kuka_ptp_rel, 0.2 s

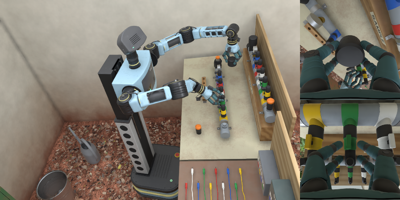R joints 100 -15 -126 87 -134 64 -152, 506 134 144, 76 12 -64, -16 99 0, 28, tips 18 -22 131, 19 22 131, -19 24 132, -19 -23 131. L joints 90 50 -78 66 -95 100 -9, 566 376 271, 0 0 -100, 91 -43 0, 39, tips 19 27 130, 19 -28 131, -19 -28 131, -19 28 130. Torso joints 729. Base. Camera 657 -1132 1380, -33 66 -67, 94 27 -20

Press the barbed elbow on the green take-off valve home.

R: PTP_REL {A1 -0.03, A2 0.00, A3 -0.01, A4 -0.06, A5 0.01, A6 -0.04, A7 -0.04}
R: GRIP(28.8)
L: PTP_REL {A1 -0.01, A2 -0.06, A3 -0.01, A4 -0.10, A5 -0.01, A6 -0.01, A7 -0.04}
L: GRIP(24.7)
